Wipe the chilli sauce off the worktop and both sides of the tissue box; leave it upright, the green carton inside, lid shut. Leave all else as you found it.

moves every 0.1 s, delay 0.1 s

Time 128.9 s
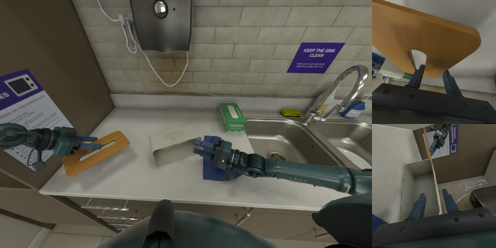C540 R509595329408500539500400500041e621569274 L409599335548571552427500568046e366547234 E491540

R475495505
R471495506500500500493
R475496507500501500493
R478497507
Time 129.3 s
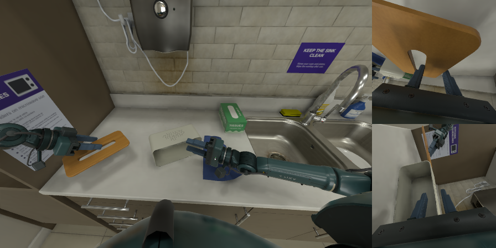C540 R499593331408500539500400500030e614579278 L409599335548571552427500568046e366547234 E491540

R480499507500500500493
R481500508
R483500507
R490500504
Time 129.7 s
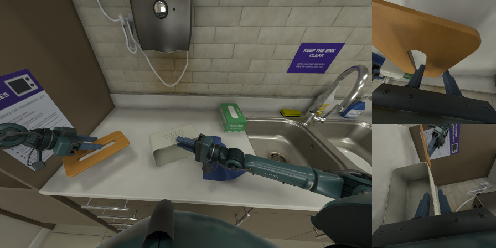C540 R490593335408500539500400500021e607585281 L409599335548571552427500568046e366547234 E491540

hold
hold
R500500500499500500493
hold
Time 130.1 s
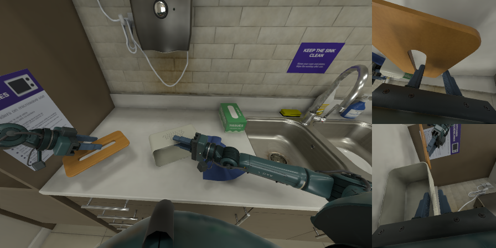C540 R489593335408500539500400500020e606586281 L409599335548571552427500568046e366547234 E491540

R500500500500500500500
R500500500500500500495
hold
R500500500500500500497
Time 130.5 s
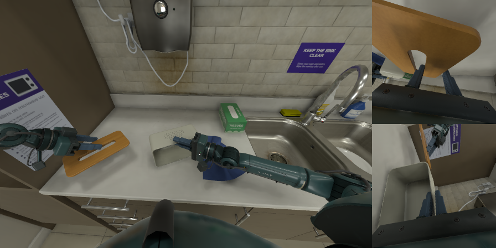C540 R489593335408500539500400500009e606586281 L409599335548571552427500568046e366547234 E491540

hold
R500499500501500500497
hold
hold
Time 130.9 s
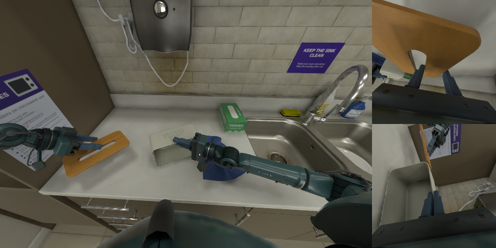C540 R489593335408500539500400500003e606586281 L409599335548571552427500568046e366547234 E491540

R500499500500500500504
hold
hold
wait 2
R501494500
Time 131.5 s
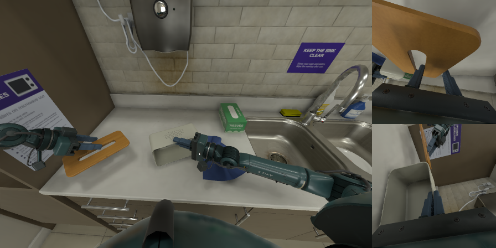C540 R489593335408501539500400500003e606586281 L409599335548571552427500568046e366547234 E491540

R500489500499500500500
R499487503493500498500
R497488506487500495500
R496488508484500493500
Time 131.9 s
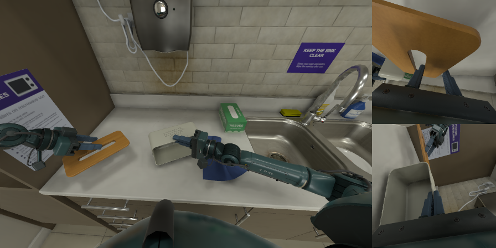C540 R488588337408508539495401511003e605586282 L409599335548571552427500568046e366547234 E491540

R495490508483500493500
R495493507483500493500
R495494506483500494500
R495495505483501493500
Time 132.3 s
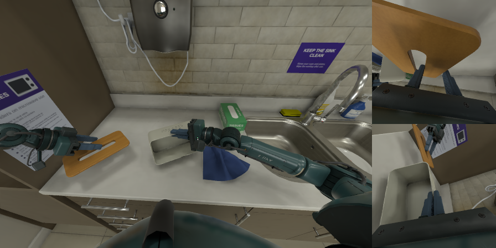C540 R486585339410526534486407533003e602583289 L409599335548571552427500568046e366547234 E491540

R495497504483500493500
R495499504483500493500
R494501504483500493500
R494503503483500493500
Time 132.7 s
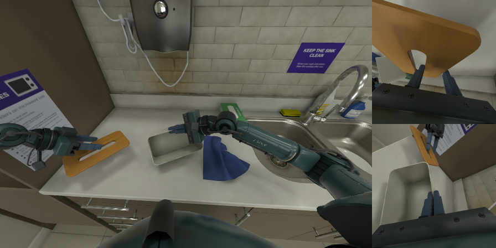C540 R484585342414545524476423559003e596579297 L409599335548571552427500568046e366547234 E491540

R494504503483500493500
R495506503483500493500
R495508502483500493500
R495509502483500493500
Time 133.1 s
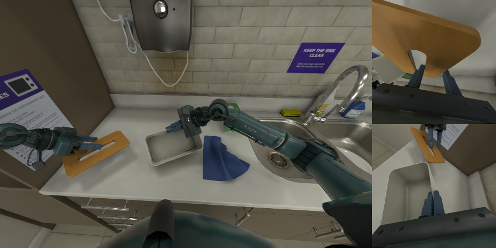C540 R481587343420558510469443576003e588576303 L409599335548571552427500568046e366547234 E491540

R495510502483500493500
R495512503482500493500
R496513502482500492500
R496514503483500492500
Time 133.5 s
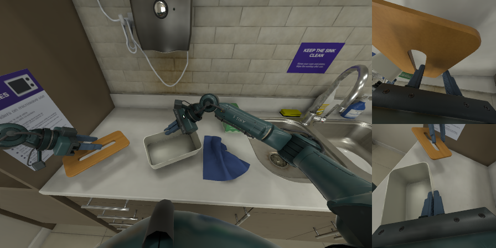C540 R479592344425566495464466587003e580574308 L409599335548571552427500568046e366547234 E491540

R497516503483500493500
R497517503483500493500
R498517502484500493500
R499513501490500496500
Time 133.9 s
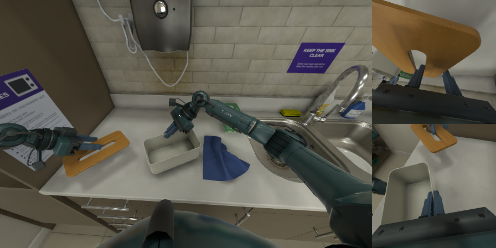C540 R478599346433571477462493592003e570573311 L409599335548571552427500568046e366547234 E491540

R500509501
R501507500
R500506500500500499527
R500504500
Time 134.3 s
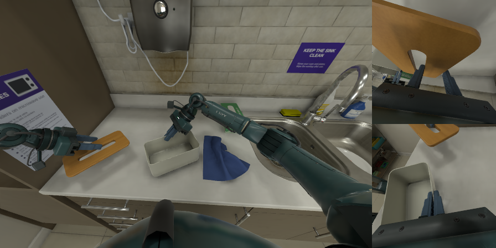C540 R478603346435571473462500592003e569574311 L409599335548571552427500568046e366547234 E491540

hold
hold
hold
hold
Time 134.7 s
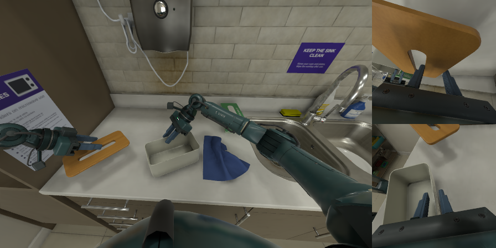C540 R478604346435571473462500592030e568574311 L409599335548571552427500568046e366547234 E491540

R500497500
R500485500
R501472501500500500503
R505472504500504500500
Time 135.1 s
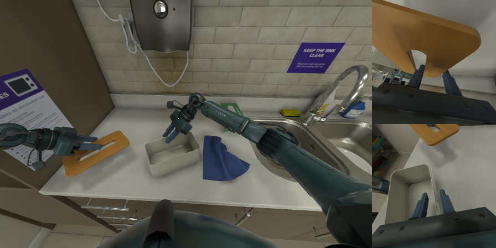C540 R478599346435571473462500592030e569571312 L409599335548571552427500568046e366547234 E491540

R509479506500507500500
R507489505500505500500 L500500500
R503496502
hold
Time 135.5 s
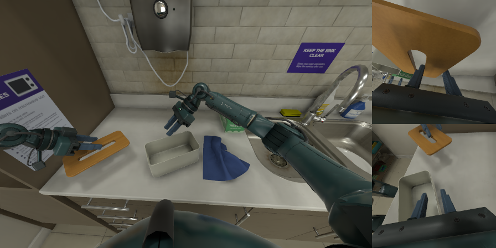C540 R480592348433571477468500595033e572569313 L409599335548571552427500568046e366547234 E491540

hold
hold
hold
R510497507500508500506
R522495514500516500511
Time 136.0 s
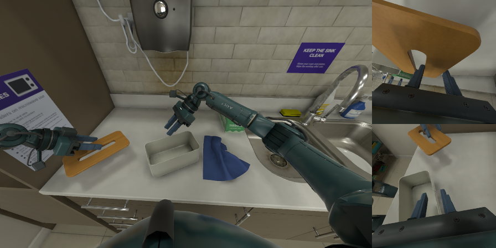C540 R484591350432571483476500597039e574569312 L409599335548571552427500568046e366547234 E491540

R528495517500518500500
R527496517500518500506
R526497517500518500500
R527498517500518500506
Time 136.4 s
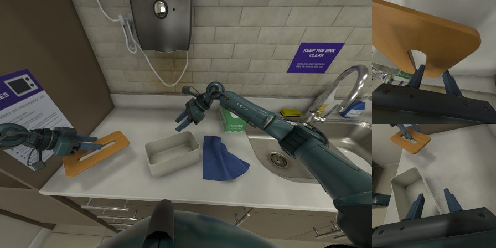C540 R494589356429571499499500600049e586569308 L409599335548571552427500568046e366547234 E491540

R527498517500518500500
R527498517500518500505
R527497517500518500500
R528497516501518499506
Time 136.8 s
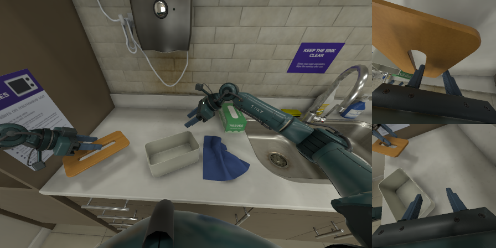C540 R507588364432571520529500596065e595567303 L409599335548571552427500568046e366547234 E491540

R528497516501518499500
R528498516500518500505
R528498517500518500500
R529498516500518499506
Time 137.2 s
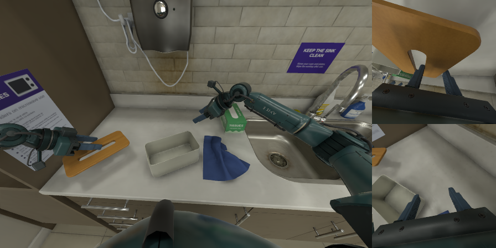C540 R518587370439571536551500586071e602565299 L409599335548571552427500568046e366547234 E491540

R529497516500518500500
R529497516500518500505
R529498516500518499500
R529498515500518499506
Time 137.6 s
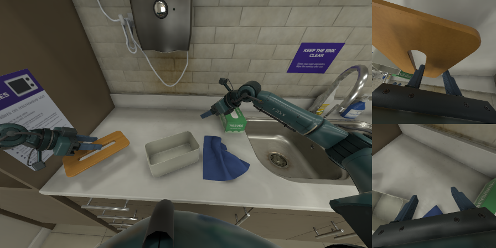C540 R532586378452571552574500567087e607564296 L409599335548571552427500568046e366547234 E491540

R529497515500518500500
R529497515501518500505
R530497515501519499500
R530498514500519499506
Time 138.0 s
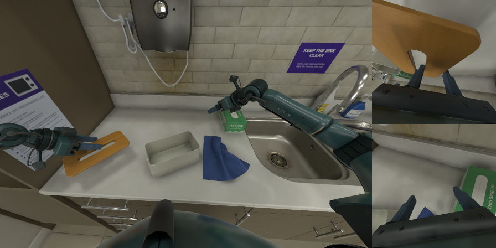C540 R543585383466571562588500548093e609562294 L409599335548571552427500568046e366547234 E491540

R530497514500518500500
R530497514500518500505
R530497514500518500500
R529498514500518499506
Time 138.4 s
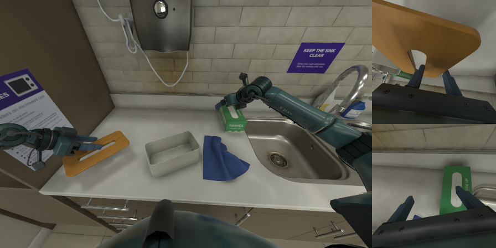C540 R556583389484571569597501523104e609562294 L409599335548571552427500568046e366547234 E491540

R530498513500518499500
R527497512500517500500
R517498507500511500500
R506499502
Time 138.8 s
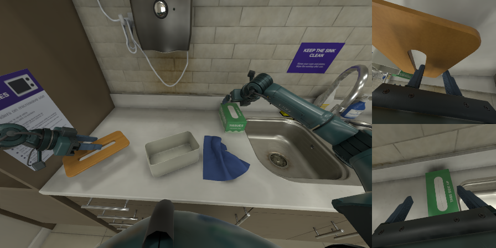C540 R566582394500571570600501500110e608561296 L409599335548571552427500568046e366547234 E491540

R501500500
hold
hold
R501511506
R502521512
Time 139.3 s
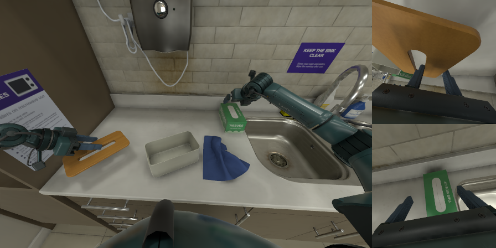C540 R567584395500571571600500500110e608562296 L409599335548571552427500568046e366547234 E491540

R503525515500501500500
R503523514
R503521512
R502520509
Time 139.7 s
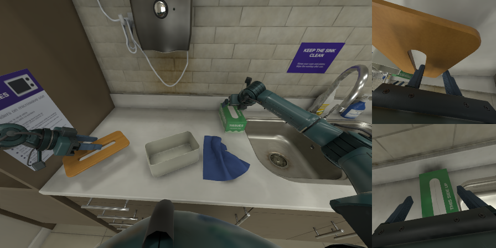C540 R568594401501571570600500499110e604565298 L409599335548571552427500568046e366547234 E491540

R501519505
R500517502
R501513501
R500509500
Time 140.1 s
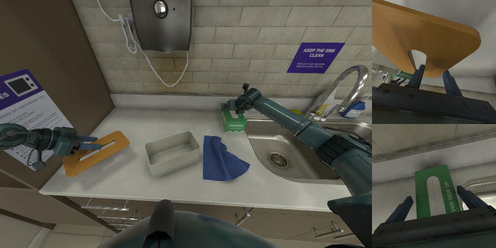C540 R569601403501571571600500499110e602568298 L409599335548571552427500568046e366547234 E491540

R500506500
R500506500500500500497
R500504500
R500503500
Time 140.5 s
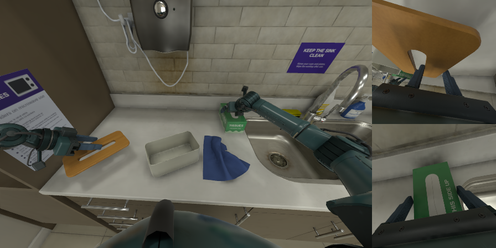C540 R569604403501571571600500499107e602569298 L409599335548571552427500568046e366547234 E491540

R500501500500500500497
hold
R500500499500500500497
hold
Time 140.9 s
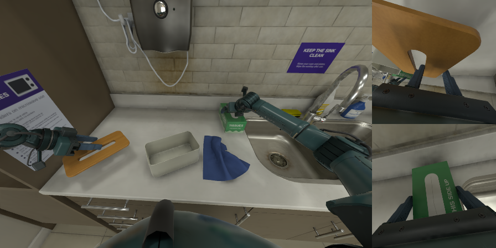C540 R569604403501571571600500499102e602569298 L409599335548571552427500568046e366547234 E491540

R500500500500500500497
hold
hold
R499487499
R496474498500499500500
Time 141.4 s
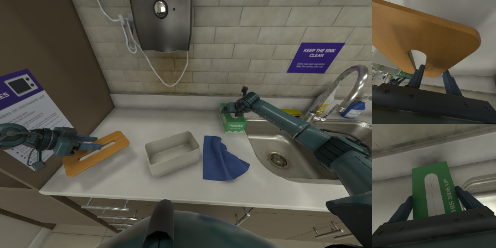C540 R568602403501571570600500499101e602568298 L409599335548571552427500568046e366547234 E491540

R488470493501493500500
R479476486500487500500
R473482481500483500500
R470484479500481501500
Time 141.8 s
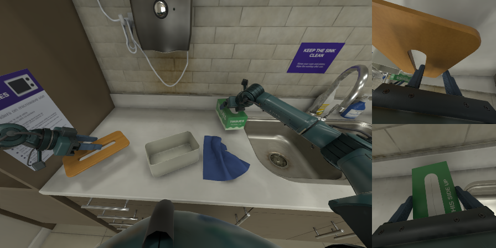C540 R560592397489571570599500515101e606565297 L409599335548571552427500568046e366547234 E491540

R469486478500481501500
R468487477500481500500
R468487477500481500500
R469487477500481501500
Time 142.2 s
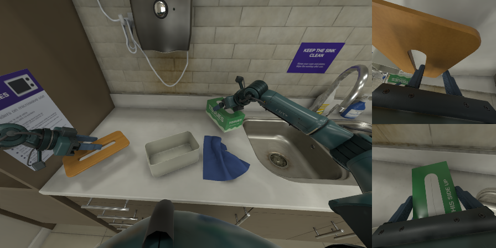C540 R545586386468571563589500546101e608563295 L409599335548571552427500568046e366547234 E491540

R470487477500481501500
R469487477500481500500
R469487477500481500500
R469487476500481500500
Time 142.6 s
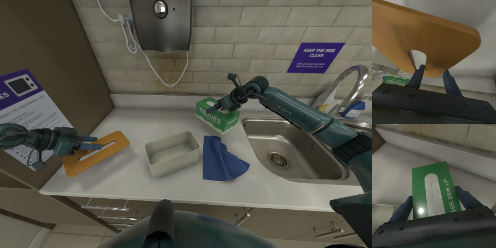C540 R533581377453571553575500566101e608562296 L409599335548571552427500568046e366547234 E491540

R471488477500481501500
R473489478500481501500
R474492479499481500500
R474493478499481500500
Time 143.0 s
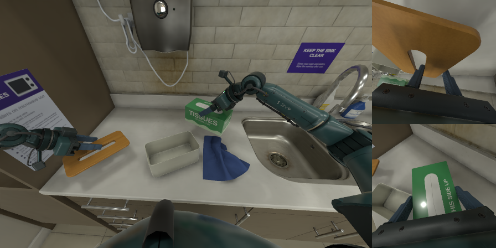C540 R521577368440571538553500585101e605562298 L409599335548571552427500568046e366547234 E491540

R474494478500481501500
R475495478500481501500
R474497478500481500500
R474498477500481500500
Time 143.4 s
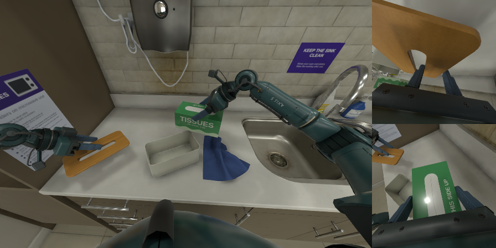C540 R509575357432571517524500597101e600563302 L409599335548571552427500568046e366547234 E491540

R475500477500481501500
R477501478500481501500
R478501479500481500500
R478500480500481500500
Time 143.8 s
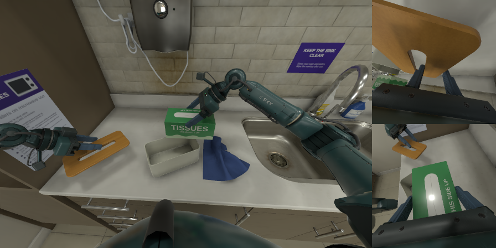C540 R500576349429571500499500600101e593564306 L409599335548571552427500568046e366547234 E491540

R479501480499481500500
R479501479499482500500
R480500479500482501500
R480500480500482501500
